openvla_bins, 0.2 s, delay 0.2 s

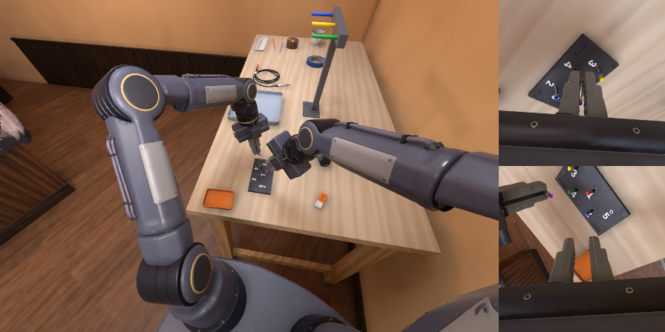R 67 -4 606, -32 23 92, 56 83 -1, 16. L 24 -57 741, 21 71 67, 88 -43 18, 5. Camera 627, 0 -62 -79

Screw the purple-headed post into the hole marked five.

128 128 128 128 128 128 37 127 137 118 103 130 114 0
